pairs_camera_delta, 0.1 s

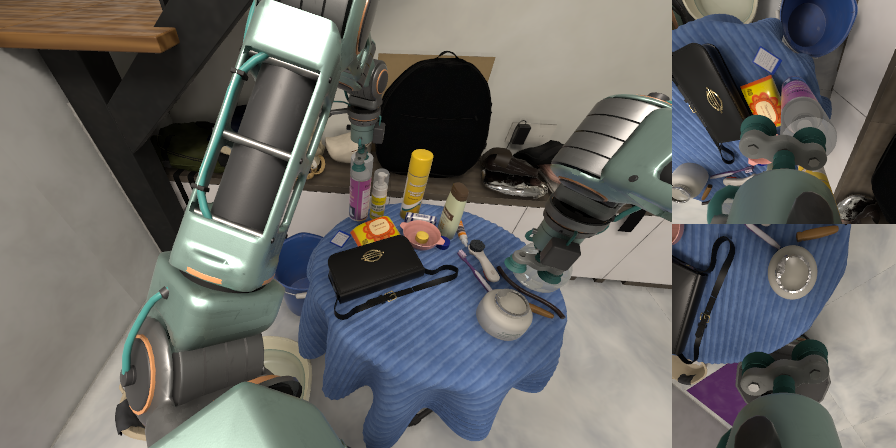R 308 73 474, 0 71 70, 91 30 -30, 40. L 58 -148 719, 0 71 70, 23 -68 69, 0. Camera 1175, 0 -72 -70

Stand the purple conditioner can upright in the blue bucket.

R: position x=+0 y=+0 z=+0 | L: position x=-7 y=-3 z=+2 rotation rx=-1.4 ry=-0.2 rz=+0.2
